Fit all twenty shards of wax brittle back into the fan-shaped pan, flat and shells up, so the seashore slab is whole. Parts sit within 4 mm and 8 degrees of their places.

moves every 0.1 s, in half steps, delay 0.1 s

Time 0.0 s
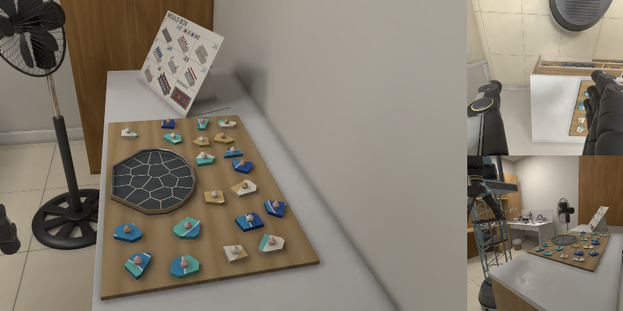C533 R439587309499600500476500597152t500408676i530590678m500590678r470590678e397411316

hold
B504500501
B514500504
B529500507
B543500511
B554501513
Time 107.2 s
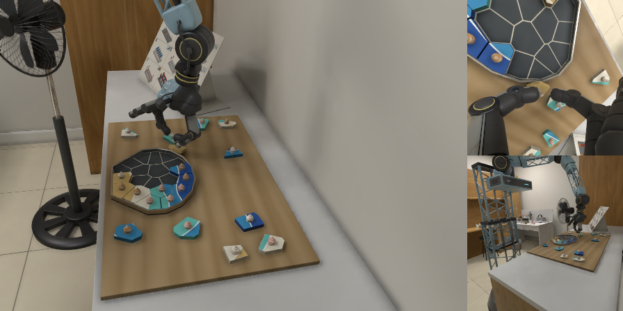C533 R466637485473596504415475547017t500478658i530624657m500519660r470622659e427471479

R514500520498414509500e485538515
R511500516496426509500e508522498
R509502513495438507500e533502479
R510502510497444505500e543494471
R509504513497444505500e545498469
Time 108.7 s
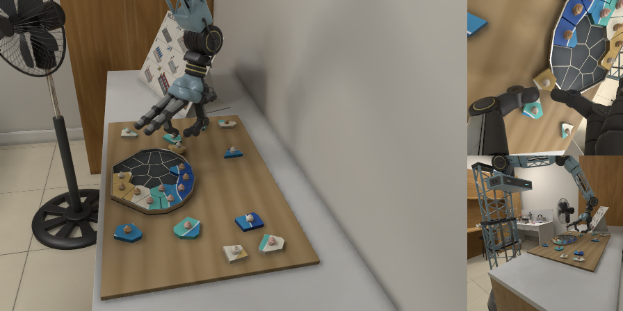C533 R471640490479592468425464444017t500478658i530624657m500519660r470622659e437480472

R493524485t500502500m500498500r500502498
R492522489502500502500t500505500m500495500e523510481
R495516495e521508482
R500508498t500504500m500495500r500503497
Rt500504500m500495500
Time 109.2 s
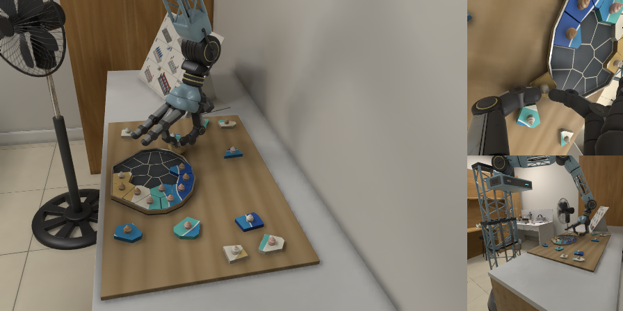C533 R470646488478593470426464443009t500482658i530624657m500515660r470621660e443482468

R498500500t500499500m500499500
Rt500500499i500497502m500497498r500502498
Ri500494505r500499500
Rt500502499i500493506m500496499r500498501
Ri500493505m500497499r500499501
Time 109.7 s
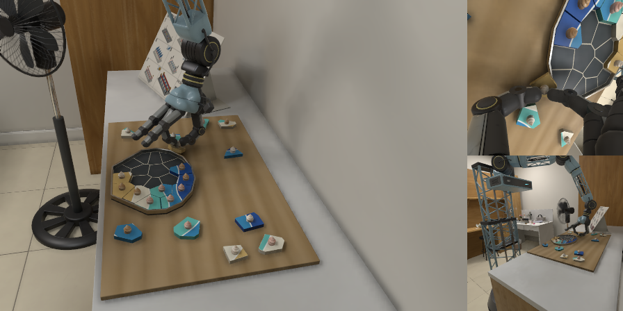C533 R469646488478593470426464443008t500482658i530620660m500513660r470618663e443482468

R500494500i500493506r500501499
R500488498i500494504e510488490
R500478500e518478480
R500472498502502500500i500499500r500498502e525470472
R490466490504508499500i500499500r500496503e528456466
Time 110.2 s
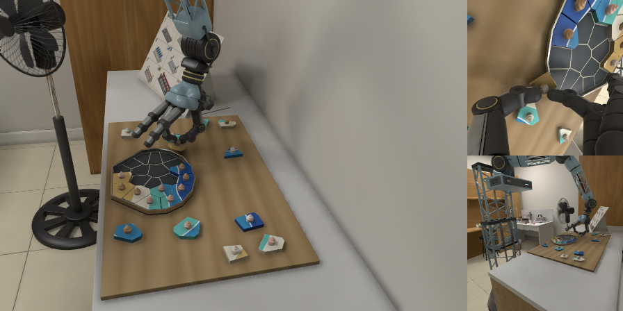C533 R469643488479593470426465443008t500482658i530611667m500513660r470617664e445480466

R478466480505520497500e527444462
R462472465509534492500i500499501r500499500e531436453
R448480453512546489500r500499500e532432447
R433490442513558485500r500498501e520430455
R424494436513568483500e501436475
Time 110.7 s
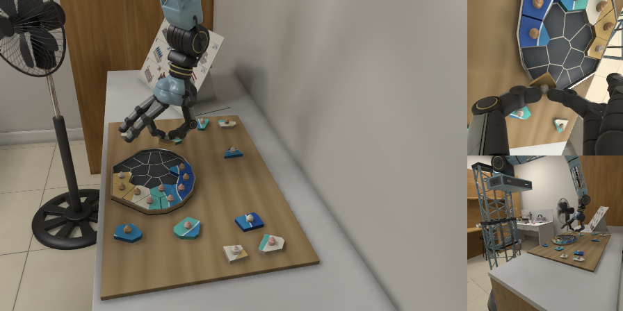C533 R461637480479596483411474463008t500482658i530611667m500513660r470613666e452465456

R417496433512572479500
R419496433508572478500
R430498437504564479500
R443498448502552481500
R458502464502538487500
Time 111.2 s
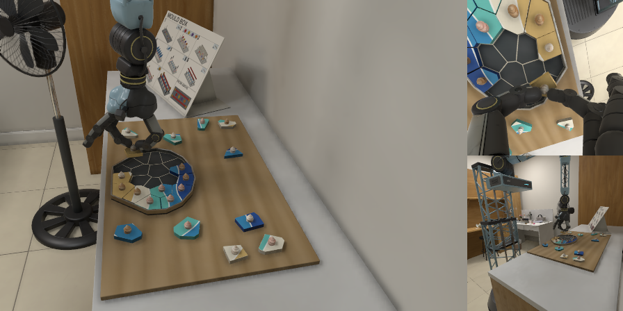C533 R442636464493600500402493520008t500482658i530611668m500513660r470611667e448453455

R471504475498526492500
R485514485499514496500
R491522494500506498500
R496526499
R500522500
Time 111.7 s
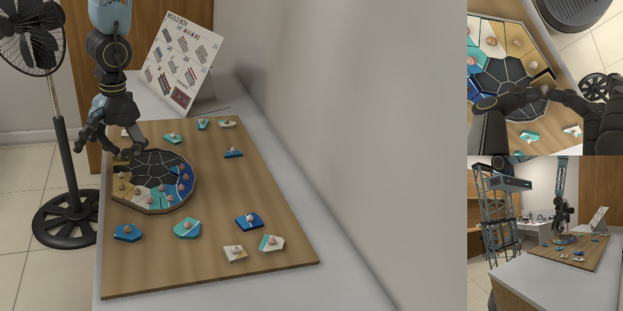C533 R436640459499600501407498536008t500482658i530611668m500513660r470611667e445455459

R500514500
hold
R500500500500500498500
hold
hold
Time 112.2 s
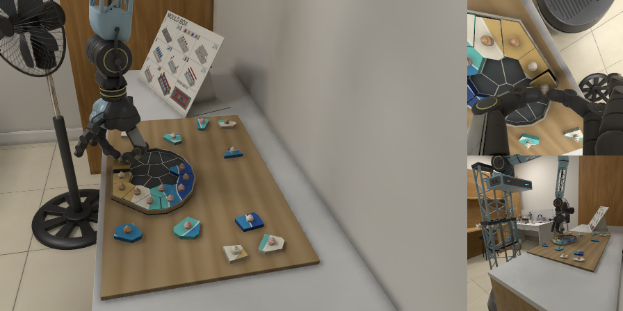C533 R436642459499600500407499536008t500482658i530611668m500513660r470611667e445458460

hold
R500504500
R500508500
R498512502500502502500
R500512502
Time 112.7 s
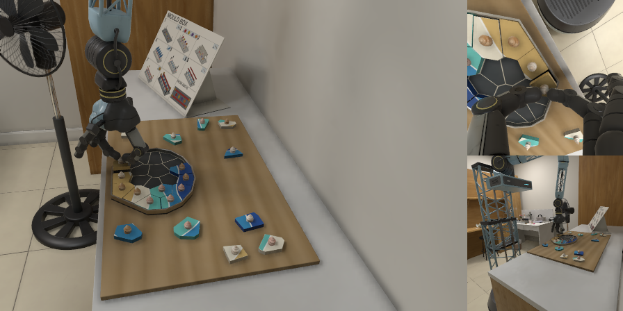C533 R436643460499600500407499536008t500482658i530611668m500513660r470611667e445459461

R500512500
R500512498
R498510498
R498510498
R496508499
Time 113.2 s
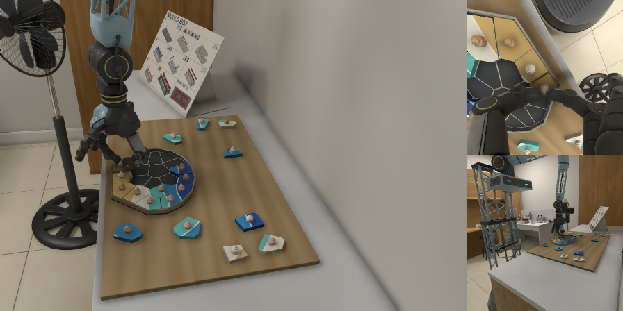C533 R436646460499600500407498537008t500482658i530611668m500513660r470611667e446462461

R498506498
R498502500
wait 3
Rt500501500m500499500
Rt500499500m500501500
hold
Rt500498500m500502500
hold
hold
Rt500497500i500506496m500504500r500506496
R500496500t500498500i500510493r500510493
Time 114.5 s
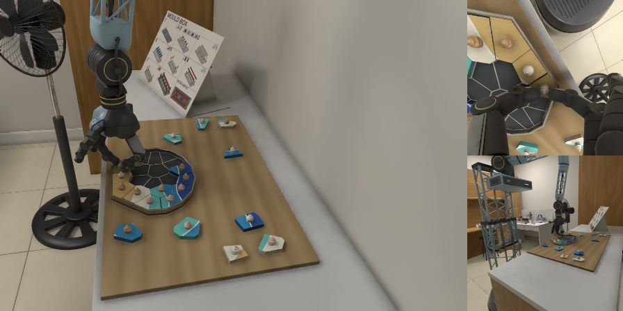C533 R436647460499600500407498537012t500480658i530611668m500515660r470611667e446463461

R500488500i500511492r500511492
R502478500i500508494r500508494
R505470503500498500500i500504496r500504496
R510466510r500502498
R526470527500496500500i500502498r500503497
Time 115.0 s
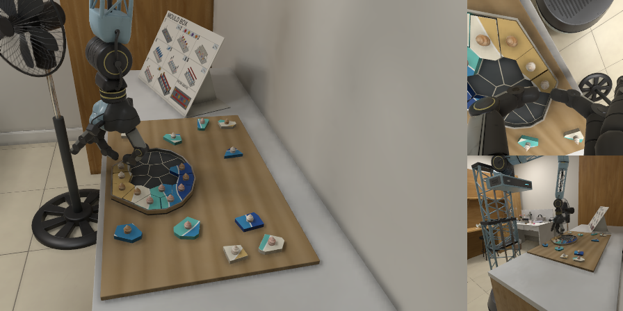C533 R436643460499600501407498536017t500479658i530623659m500519660r470621660e445459461

R544478546500492500500r500503497
R564490567500488500500r500505496
R580498582500486500500
R588500590500486500500r500504496
R588500592500486500500r500501499e491522516
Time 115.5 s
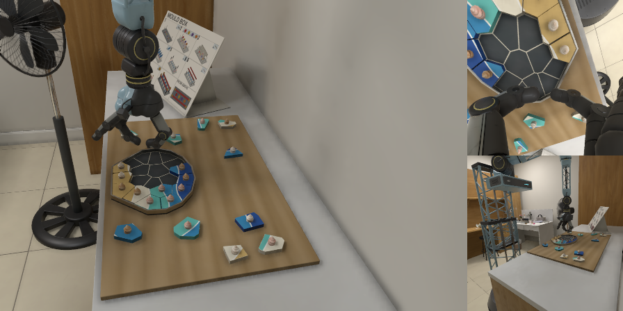C533 R451639475498600500404498528017t500478658i530624657m500519660r470624657e442455462

R588500592500484498500
R588502592502484498500
R590500594502484498500
R590500592502486500500
R588500592500486500500
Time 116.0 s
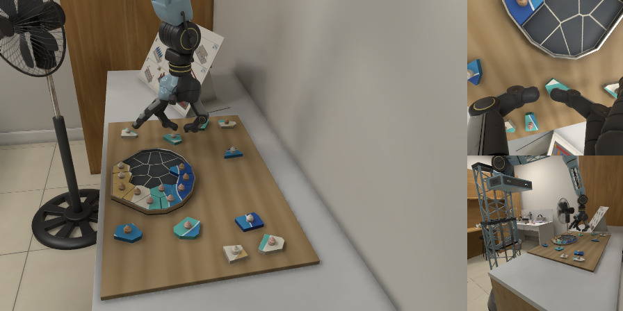C533 R473639499498600500401498514017t500478658i530624657m500519660r470625657e442463465

R586502591500486500500
R586502591502484498500e506572509
R585500587502484498500e506582509
R577502580502486498500e505584503
R568506572502488498500e508588498
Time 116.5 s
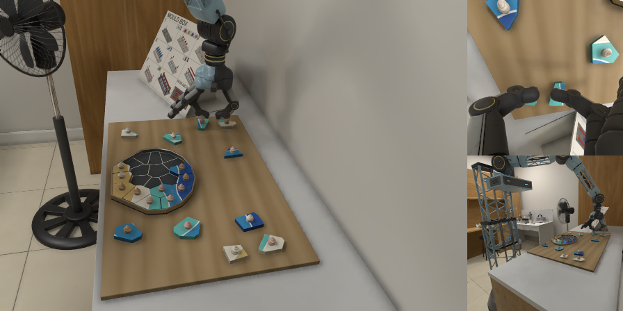C533 R495639522498600499400498501017t500478658i530624657m500519660r470625657e444481467

R551508553504492497500
R533508534504494499500
R518504517
hold
hold
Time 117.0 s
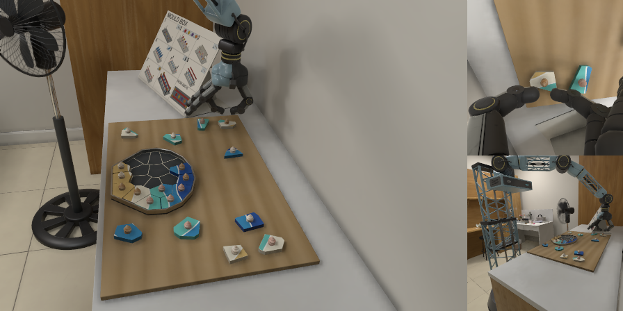C533 R504640532498600500400498495017t500478658i530624657m500519660r470625657e446498465

hold
R498508500
R498520500
R498528498
R500530500t500502500m500498500
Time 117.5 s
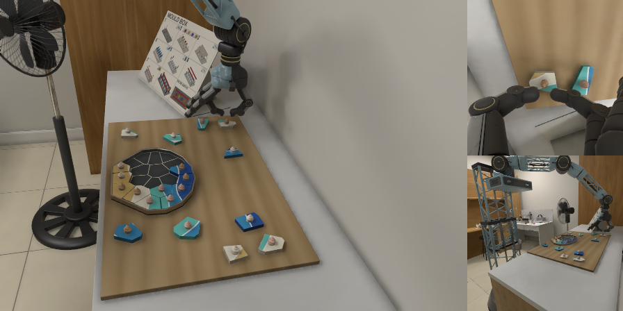C533 R504643533498600500400498495017t500478658i530624657m500519660r470625657e446500465

R500526498t500505500m500495500
R498518500t500505500m500495500
R500508500500500498500t500505500m500494500
Rt500504500m500494500
Rt500499499m500499499
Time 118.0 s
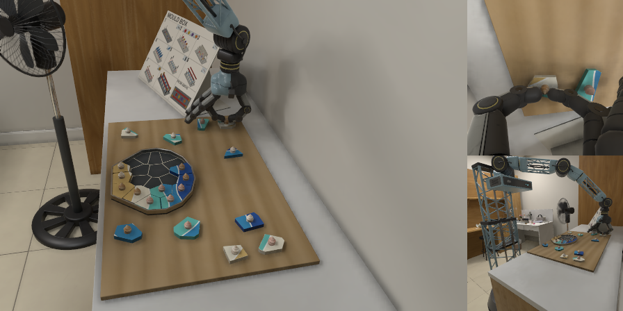C533 R504648532499600500400499495008t500483658i530624657m500514661r470625657e445506465

Rt500500498i500497503m500496497r500496503
Ri500493506r500494505
Rt500503498i500493506m500496498r500493506
Rt500503499i500494505r500493506
Ri500495504r500493506
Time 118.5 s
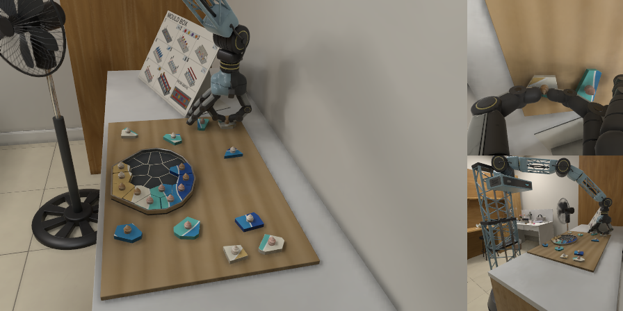C533 R504648532499600500400499495008t500482658i530618662m500513660r470619662e445506465

R500498500i500496503r500495503
R500492500r500499501
R500482498r500502498
R500474498i500498501
R494468491500506500500
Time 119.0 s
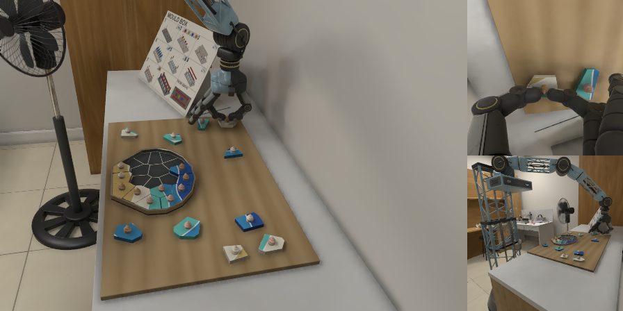C533 R504645532499600500400499495008t500482658i530614666m500513660r470613667e445504465

R485466478500514502500i500498501
R473468458500524502500
R461476437498536500500e491408506
R449484419498546500500e486408509
R438492406500554500500e485414507
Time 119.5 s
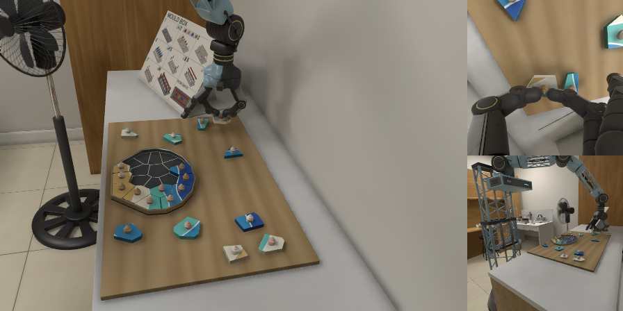C533 R498639523499600500401499516008t500482658i530611667m500513660r470612668e445486466

R432498397500558500500
R429498390498562502500
R428498386498566502500
R426500384498566502500
R425500382498566502500
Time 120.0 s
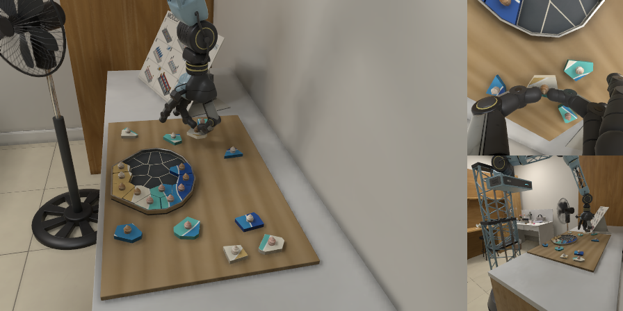C533 R480638496500600502424499565008t500482658i530611667m500513660r470612668e442466465

R425500382498566502500
R426498384498566500500
R426498384498566500500
R427498390498564502500
R435500401498556502500
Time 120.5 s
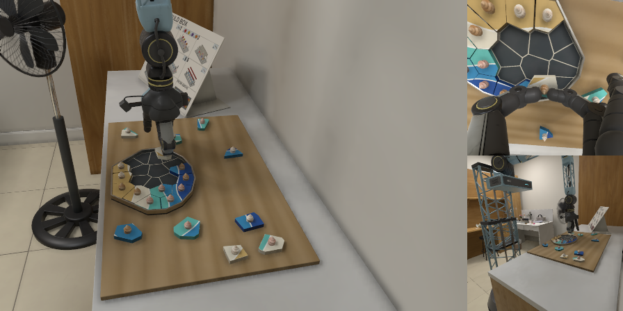C533 R461638467500600501473499596008t500482658i530611667m500513660r470612668e447455457

R447500421500546502500
R462502444500532500500e545504442
R474506462500522500500e532510459
R485516478498512502500e520518480
R492522491e514524491
